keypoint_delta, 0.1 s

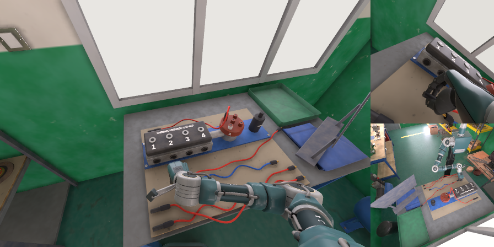R -47 614 239, -5 100 2, -29 -3 96, 9, tips 14 31 125, 24 54 125, 4 55 125, -10 43 56, -22 42 51. Base. Camera 682, 0 74 67, 100 0 0

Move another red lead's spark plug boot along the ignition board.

R455506498498500508504500491t503529489i497487495m501487493r500500500l500500500 B500500500
